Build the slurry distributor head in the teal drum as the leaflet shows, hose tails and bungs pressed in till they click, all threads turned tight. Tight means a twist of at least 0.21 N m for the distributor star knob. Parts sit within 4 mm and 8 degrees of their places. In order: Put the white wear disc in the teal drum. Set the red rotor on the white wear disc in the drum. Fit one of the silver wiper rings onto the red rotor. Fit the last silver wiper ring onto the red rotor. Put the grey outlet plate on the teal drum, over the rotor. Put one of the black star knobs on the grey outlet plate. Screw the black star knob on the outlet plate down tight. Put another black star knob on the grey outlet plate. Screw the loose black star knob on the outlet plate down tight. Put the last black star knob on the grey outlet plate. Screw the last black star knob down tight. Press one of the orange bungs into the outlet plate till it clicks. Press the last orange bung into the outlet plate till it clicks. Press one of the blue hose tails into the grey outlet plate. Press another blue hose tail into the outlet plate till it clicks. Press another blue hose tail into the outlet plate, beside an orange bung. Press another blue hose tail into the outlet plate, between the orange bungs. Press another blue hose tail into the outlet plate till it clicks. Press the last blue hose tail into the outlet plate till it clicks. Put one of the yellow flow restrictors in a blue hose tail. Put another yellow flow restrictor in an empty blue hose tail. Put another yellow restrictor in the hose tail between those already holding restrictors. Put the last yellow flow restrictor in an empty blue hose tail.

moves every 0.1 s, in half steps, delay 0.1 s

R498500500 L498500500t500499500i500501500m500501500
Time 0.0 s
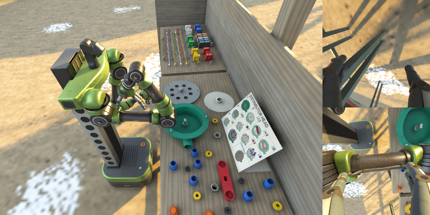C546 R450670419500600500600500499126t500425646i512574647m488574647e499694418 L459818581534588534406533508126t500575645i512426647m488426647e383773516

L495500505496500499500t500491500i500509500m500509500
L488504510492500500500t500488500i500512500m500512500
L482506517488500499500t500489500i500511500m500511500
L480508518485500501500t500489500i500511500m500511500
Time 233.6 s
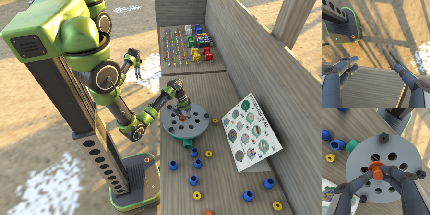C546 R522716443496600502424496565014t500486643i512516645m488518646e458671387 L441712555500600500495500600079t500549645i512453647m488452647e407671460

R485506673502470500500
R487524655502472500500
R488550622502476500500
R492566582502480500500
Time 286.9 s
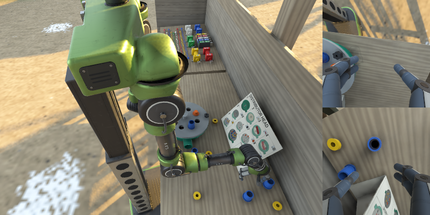C546 R605738344500600500403500523079t500451645i512548647m488548647e502673338 L497712517499600500495500600079t500549645i512453647m488452647e457671425

L602500399500522498500
L612500389500524498500
L617498386500526498500
L620498383498526498500
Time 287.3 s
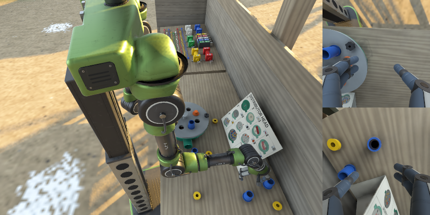C546 R605738344500600500403500523079t500451645i512548647m488548647e502673338 L511712504499600500505500600079t500549645i512453647m488452647e450670426

L620498383498526498500
L618500380498526500500
L610504372498528500500
L599510364498528500500
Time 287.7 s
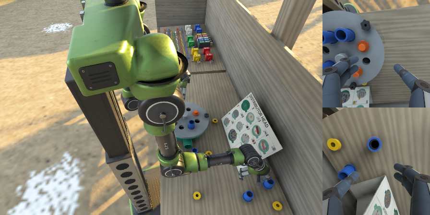C546 R605738344500600500403500523079t500451645i512548647m488548647e502673338 L533712483499600501522499598080t500549645i512453647m488452647e450671438

L575520353498528498500
L548528345498526498500
L520538341498526498500
L500544338498526500500
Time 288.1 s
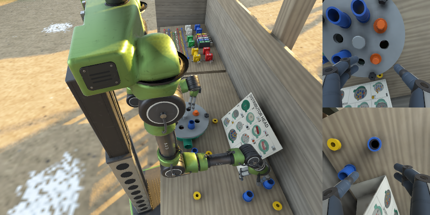C546 R605738344500600500403500523079t500451645i512548647m488548647e502673338 L544715463500600501535499594080t500549645i512453647m488452647e453672443

L488548338498526500500
L484548339496528499500
L482550338496528499500
L482550338498526502500
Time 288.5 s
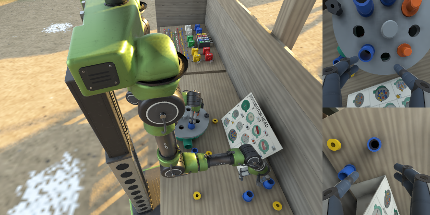C546 R605738344500600500403500523079t500451645i512548647m488548647e502673337 L544722437500600502548499588080t500549645i512453647m488452647e454672448

L481552340498526502500
L482552345498526502500
L483556361498524502500
L484558384498522500500
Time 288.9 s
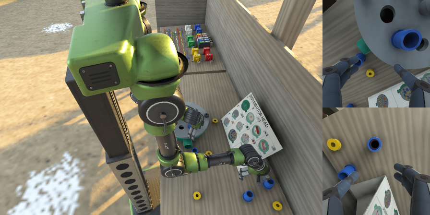C546 R605738344500600500403500523079t500451645i512548647m488548647e502673338 L541731408500600501562499579080t500549645i512453647m488452647e464673446

L488558422
L493554458498510500500
L496538483
hold
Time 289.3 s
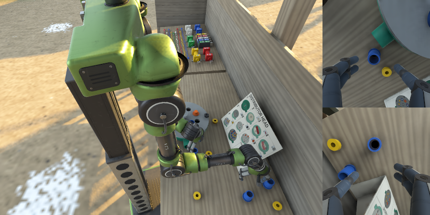C546 R605738344500600501403500523079t500451645i512548647m488548647e502673338 L540740396500600501568499574080t500549645i512453647m488452647e467673443

hold
hold
hold
L498516502498500502500t500496500i500503500m500504500
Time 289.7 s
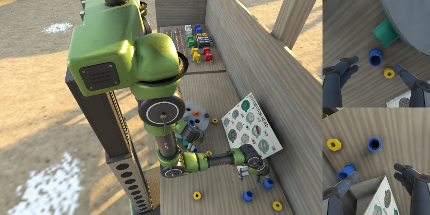C546 R605738344500600501403500523079t500451645i512548647m488548647e502673338 L540742395500600501569499573080t500549645i512453647m488452647e468673443

L498530502t500488500i500511500m500512500
L496544501t500488500m500512500
L496548501t500488500i500511500m500512500
L496542501t500488500i500512500m500512500
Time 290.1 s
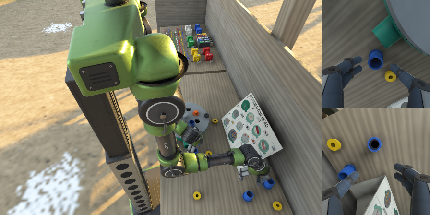C546 R605738344500600501403500523079t500451645i512548647m488548647e502673338 L540747395500600500569501573060t500539646i512461647m488462647e468673443

L498530500t500488500i500512500m500512500
L498518500t500488500i500513500m500512500
Lt500496499i500504499m500503499
Lt500483494i500514496m500513496
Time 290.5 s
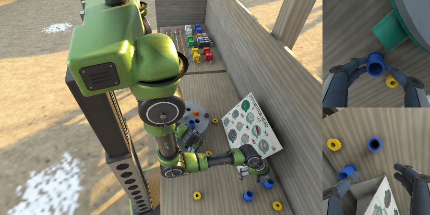C546 R605738344500600501403500523079t500451645i512548647m488548647e502673338 L540752395500600500569501573034t500526646i512474647m488475647e469673442

L498500502t500470486i500524491m500524491
Lt500461478i500532486m500532486
Lt500464480m500531487
Lm500532487
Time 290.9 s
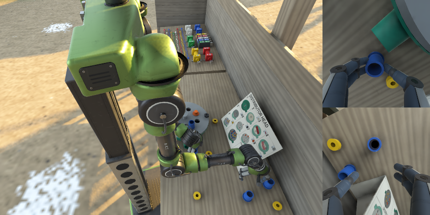C546 R605738344500600501403500523079t500451645i512548647m488548647e502673338 L540753395500600500569501573029t500521643i512475646m488476646e469673442

Lt500466482
L498486500
L498466500
L498436502498496500500
L497402505498490500500
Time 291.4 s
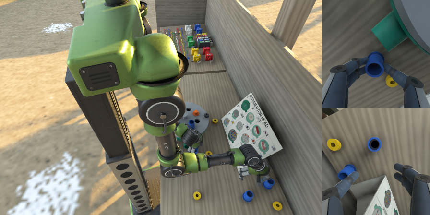C546 R605738344500600501403500523079t500451645i512548647m488548647e502673338 L540751395500600500569501573029t500522643i512476646m488476646e469673442

L496376520498484502500
L495362540500480502500
L495366571500480502500
L494380601500478502500
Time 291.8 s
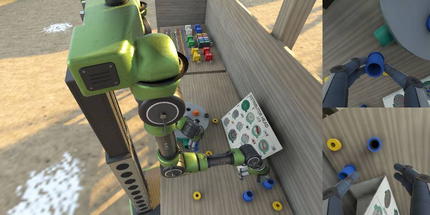C546 R605738344500600501403500523079t500451645i512548647m488548647e502673338 L540733398500600498563502577029t500522643i512476646m488476646e466673445

L493398625498478502500
L492414640498478502500
L491428647500478502500
L489440653500478502500
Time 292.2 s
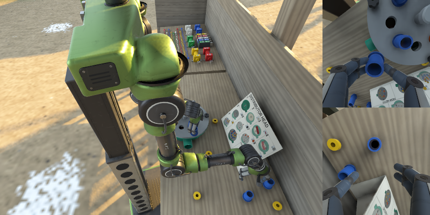C546 R605738344500600501403500523079t500451645i512548647m488548647e502673338 L539714418499600496552504585029t500522643i512476646m488476646e456672449

L490452658502478500500
L492464662502478500500
L491478664502480500500
L491492666502480500500
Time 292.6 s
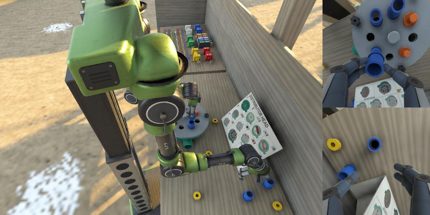C546 R605738344500600501403500523079t500451645i512548647m488548647e502673338 L538707440499600495543505590029t500522643i512476646m488476646e450672448

L492512662502478498500
L490540651504478499500
L492568621504480499500
L493590580502482500500
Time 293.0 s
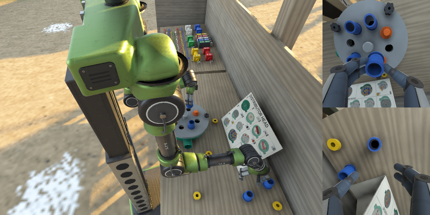C546 R605738344500600501403500523079t500451645i512548647m488548647e502673338 L537709468499600495531505595029t500522643i512476646m488476646e449671439

L495592542502486500500
L496580518502490500500
L499556506
L498532502
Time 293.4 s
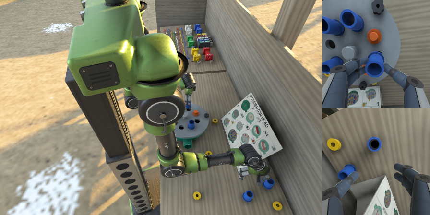C546 R605738344500600500403500523079t500451645i512548647m488548647e502673338 L536721476499600496524505597029t500522643i512476646m488476646e450671438

hold
Lt500467483i500532486m500532486
hold
hold
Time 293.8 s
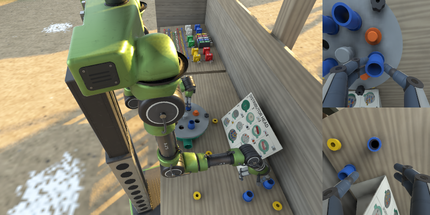C546 R605738344500600500403500523079t500451645i512548647m488548647e502673338 L536725476499600496523504597029t500522643i512476646m488476646e450671438

L498500500
L502502500498500498500
L503506503
L505510503
L503512503498500500500
L502512500
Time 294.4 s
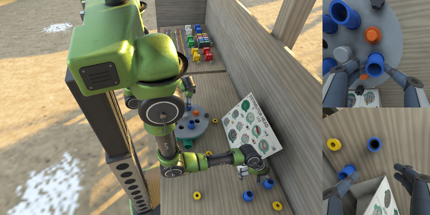C546 R605738344500600500403500523079t500451645i512548647m488548647e502673338 L537727477500600496523504597029t500522643i512476646m488476646e450672438

L500514500
L498514500
L498514500
L498514500
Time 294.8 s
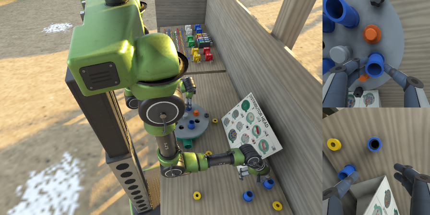C546 R605738344500600500403500523079t500451645i512548647m488548647e502673338 L537729477499600495523505597029t500522643i512476646m488476646e451672438

L498514500
L498510500
L498506500
hold
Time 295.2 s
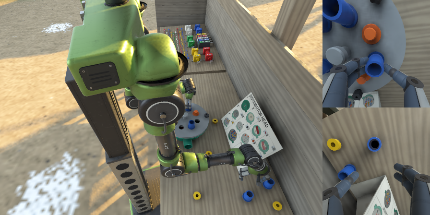C546 R605738344500600501403500523079t500451645i512548647m488548647e502673338 L538731477500600495523505597029t500522643i512476646m488476646e451672438

hold
L498514500
L498522500
L498528500
L496532499t500465481i500531487m500531487
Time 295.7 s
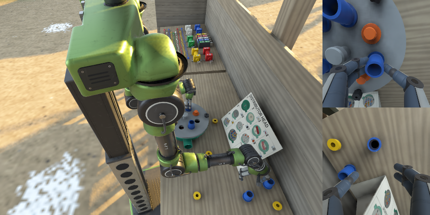C546 R605738344501600501403500523079t500451645i512548647m488548647e502673338 L538731477500600495523505597029t500521643i512476646m488476645e451672438

L498532500
L498530500
L498522500
L498510500
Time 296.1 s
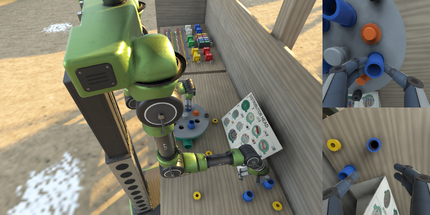C546 R604737344501600501403501523079t500451645i512548647m488548647e502673338 L538732477500600495523505597028t500521643i512475645m488475645e451672438

L498502500
L498496500
L498496498
L498496498
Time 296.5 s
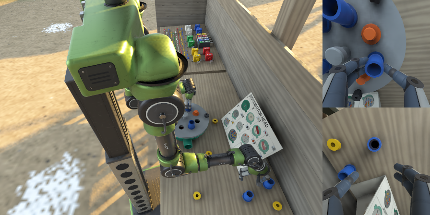C546 R605738344500600500403500523079t500451645i512548647m488548647e502673338 L538731477500600495523505597029t500521643i512475646m488475646e451672438

hold
hold
R492498480500502500500 L498498498t500473487i500524491m500524491
R486500460500506500500 Lt500490497i500509498m500509498
R481504438500526500500 Lt500501500i500499500m500499500
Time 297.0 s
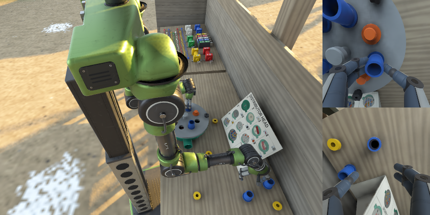C546 R605737344500600500403500523079t500451645i512548647m488548647e502673337 L538731477500600495523505597029t500521643i512475646m488475646e451672438

R476512429500544500500 Lt500502500i500498500m500498500
R480522442500546502500 L498498500t500502500i500497500m500497500
R486530462500534502500 L498494500t500503500i500496500m500496500
R494524482 L498478502t500514501i500487500m500488500
